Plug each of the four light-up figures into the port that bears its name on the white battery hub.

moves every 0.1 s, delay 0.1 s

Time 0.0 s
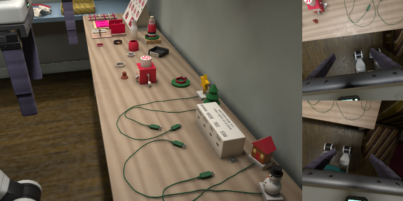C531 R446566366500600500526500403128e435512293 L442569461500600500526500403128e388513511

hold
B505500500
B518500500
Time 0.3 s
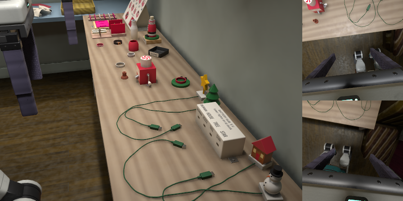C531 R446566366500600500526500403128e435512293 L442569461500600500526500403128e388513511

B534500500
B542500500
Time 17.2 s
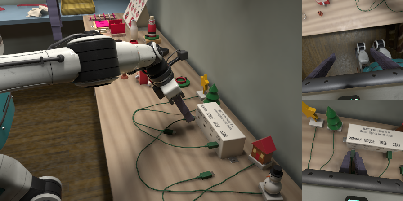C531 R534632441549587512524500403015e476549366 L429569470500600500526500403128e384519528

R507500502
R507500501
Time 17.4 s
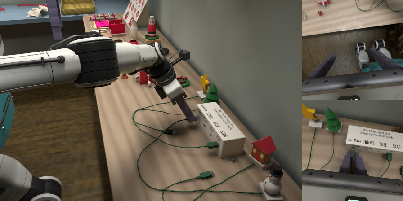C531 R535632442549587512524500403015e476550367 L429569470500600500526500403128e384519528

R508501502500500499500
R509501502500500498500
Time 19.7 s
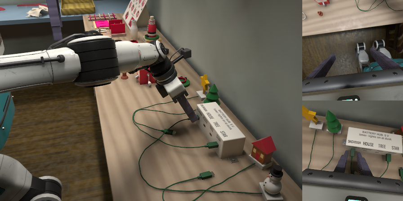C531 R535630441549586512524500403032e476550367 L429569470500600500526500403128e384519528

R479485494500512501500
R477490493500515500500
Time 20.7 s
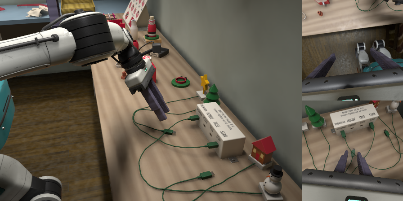C531 R512625435548587488475500403032e473541372 L429569470500600500526500403128e384519528

hold
R500500500
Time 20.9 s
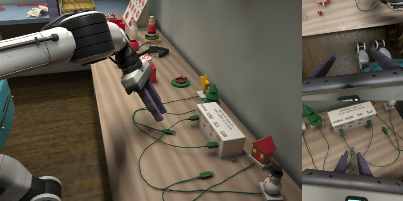C531 R510626434548587487473500404032e473541373 L429569470500600500526500403128e384519528

hold
R500501500500500501493
R499506500501500506500
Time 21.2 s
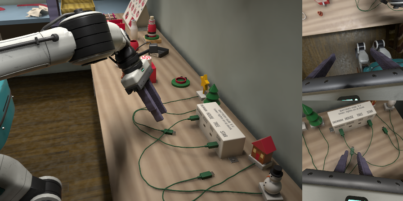C531 R510626434548587487473500404032e473541373 L429569470500600500526500403128e384519528

R497512501503501512500
R497517501505501515500
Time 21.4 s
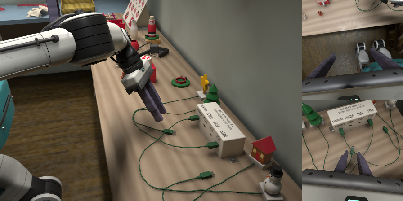C531 R510627434545588487473500404028e473542372 L429569470500600500526500403128e384519528

R497519502505500515500
R497519502504500514500
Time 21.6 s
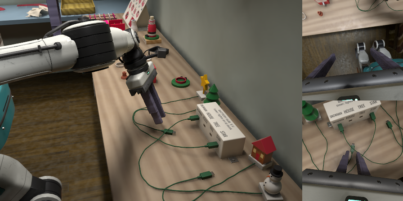C531 R509630435534593490472500404025e474545371 L429569470500600500526500403128e384519528

R497518502504500512500
R498515501503500507500
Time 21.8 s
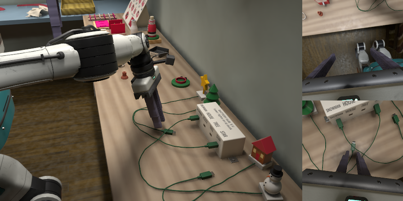C531 R509634435524597493472499404025e475549370 L429569470500600500526500403128e384519528

R500512500501500503500
R502507499
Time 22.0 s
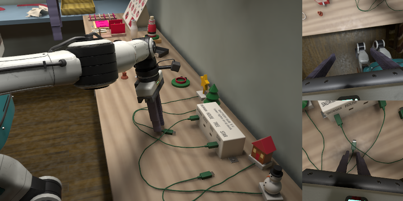C531 R508638435518598495472500404025e475552369 L429569470500600500526500403128e384519528

R505504498
R509502497
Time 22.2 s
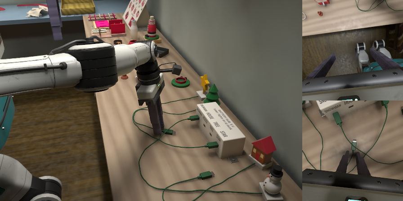C531 R509640435516599495472500404025e475554370 L429569470500600500526500403128e384519528

R511500497
R510499498500500498500
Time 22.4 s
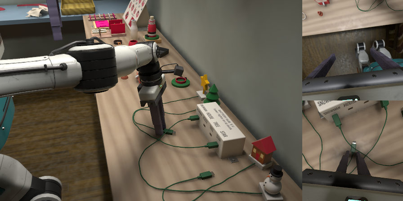C531 R511640434517598495472500404025e475554370 L429569470500600500526500403128e384519528

R509499498499500496500
R508499497497500491500
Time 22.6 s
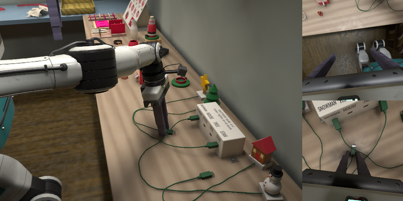C531 R513640434518598495472500404025e475554370 L429569470500600500526500403128e384519528

R506499498496500486500
R503498500495500485500
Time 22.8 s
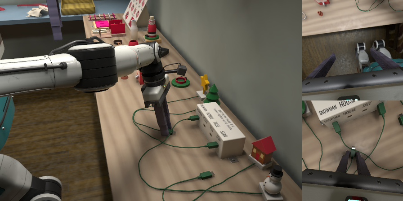C531 R515640433523597493472500404025e475553370 L429569470500600500526500403128e384519528

R502498500495500485500
R502499499496500487500
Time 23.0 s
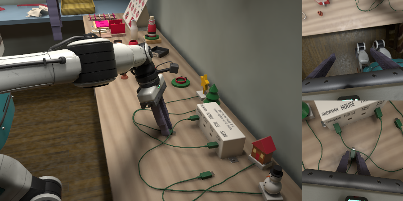C531 R515640433535593490472500404025e474552372 L429569470500600500526500403128e384519528

R501499499497500491500
R500500500498500495500
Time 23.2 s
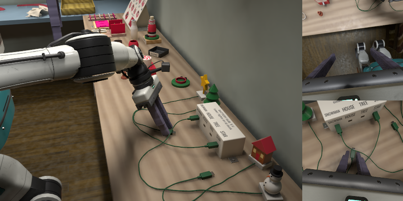C531 R516639433544589487472500404025e473551374 L429569470500600500526500403128e384519528

hold
hold
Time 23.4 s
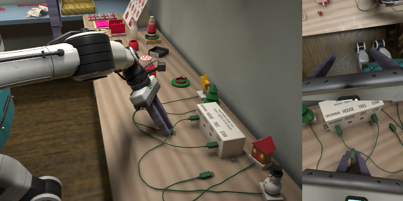C531 R516639433548587486472500404025e473551375 L429569470500600500526500403128e384519528

hold
R500500499501500500475
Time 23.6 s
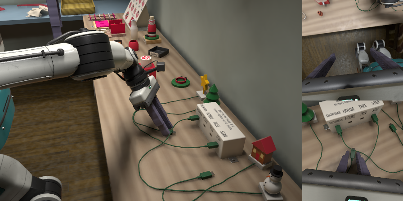C531 R516639433548586485472499404025e473551375 L429569470500600500526500403128e384519528

hold
hold
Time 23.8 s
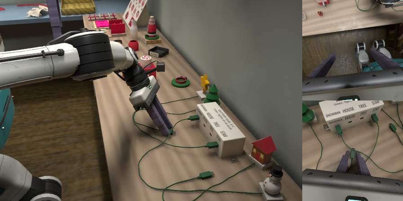C531 R516639433548587486472500404025e473551375 L429569470500600500526500403128e384519528

R500500501
hold
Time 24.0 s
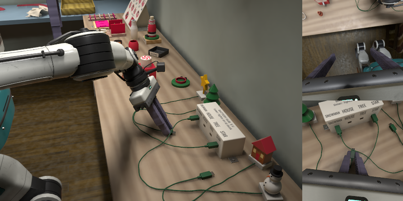C531 R516639433548587486472500404015e473550374 L429569470500600500526500403128e384519528

hold
hold
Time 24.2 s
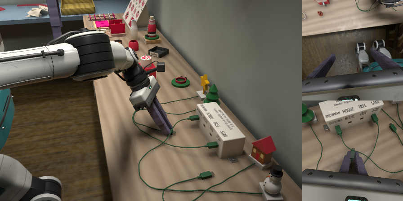C531 R516639433548587486472500404015e473551374 L429569470500600500526500403128e384519528

hold
R490499503
R481496506500499500500
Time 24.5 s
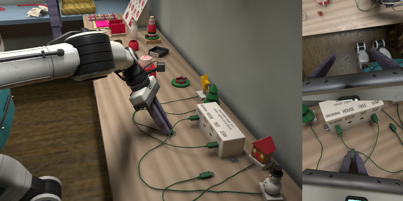C531 R515639433548587486472500404015e473551374 L429569470500600500526500403128e384519528

R477485507499496500500
R480475504499492501500
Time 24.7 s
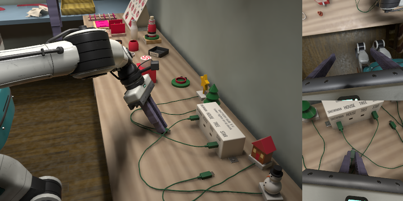C531 R510638435548586487473500404015e473550375 L429569470500600500526500403128e384519528

R497471494500488501500
R515474482500485501500
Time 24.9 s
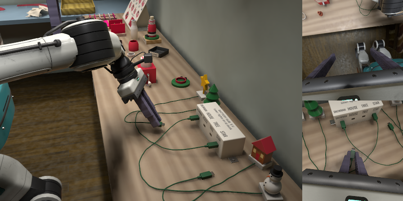C531 R507632435549587490481500402015e473545374 L429569470500600500526500403128e384519528

R527485474500483501500
R533496470500483500500
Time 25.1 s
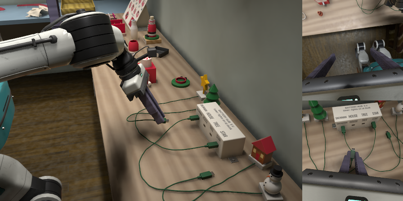C531 R511626430550587497493500400015e476540366 L429569470500600500526500403128e384519528

R534502470500484500500
R532504473500486500500
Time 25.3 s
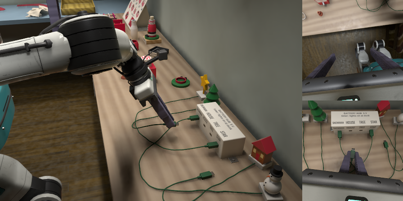C531 R519626424550587503506500400015e478538355 L429569470500600500526500403128e384519528

R530506480500489500500
R529508488500492499500
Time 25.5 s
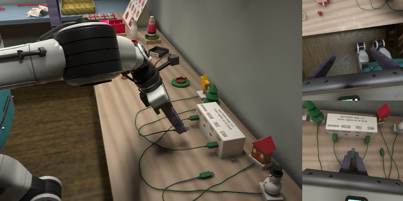C531 R526627418549587508516500401015e479538347 L429569470500600500526500403128e384519528

R527508497500495499500
R522508502500497500500
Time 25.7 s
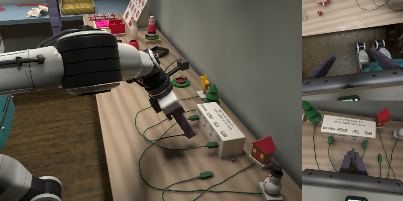C531 R532629416549587511522500402015e480540343 L429569470500600500526500403128e384519528

R516507504500498500500
R512505503
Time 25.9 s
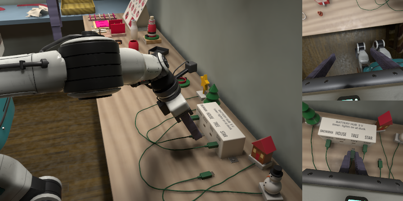C531 R537631417548587511523500403015e480543344 L429569470500600500526500403128e384519528

R507503502
hold
